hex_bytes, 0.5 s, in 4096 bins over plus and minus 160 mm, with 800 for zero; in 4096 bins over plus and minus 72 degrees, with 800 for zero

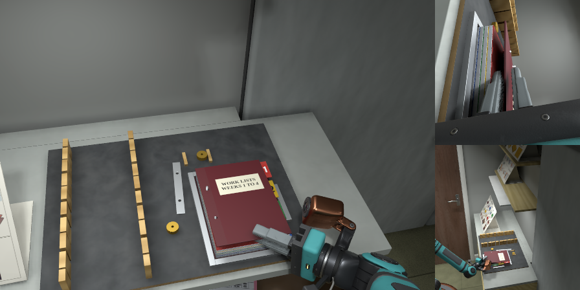R 116 710 464, -86 12 49, -15 -99 -1, 13. Base. Camera 1572, 3 71 70, 100 -5 0

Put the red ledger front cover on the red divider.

80A7CF648800800800E14800800800
